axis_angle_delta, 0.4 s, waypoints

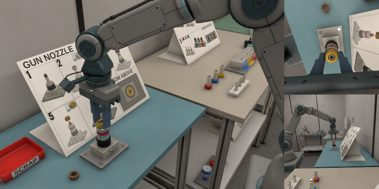R 568 105 119, 0 0 -100, 97 -24 0, 31. Camera 206 574 547, 39 -77 -51, -89 -45 0

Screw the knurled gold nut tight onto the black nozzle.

position: 0.0 0.0 0.0; rotation: 0.00 0.00 -1.00 17.6; gripper: 0.0
